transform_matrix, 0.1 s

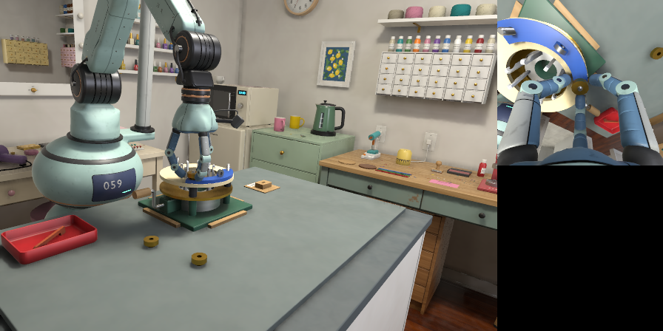R 500 -56 125, 1 0 -100, 22 -98 0, 34, tips 0 -25 147, 21 12 147, -22 13 147. Base. Camera 1036 -553 334, -59 76 -25, 78 63 7
matrix: 0.976 0.216 0.006 0.500 0.216 -0.976 0.001 -0.056 0.006 0.000 -1.000 0.125; gripper: 0.034; thumb: 0.000 -0.025 0.147; index: 0.021 0.012 0.147; middle: -0.022 0.013 0.147
base: 0.000 0.000 0.000

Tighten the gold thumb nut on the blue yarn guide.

matrix: 0.977 0.214 0.006 0.500 0.214 -0.977 0.001 -0.056 0.006 0.000 -1.000 0.125; gripper: 0.022; thumb: 0.000 -0.019 0.147; index: 0.016 0.009 0.147; middle: -0.017 0.010 0.147
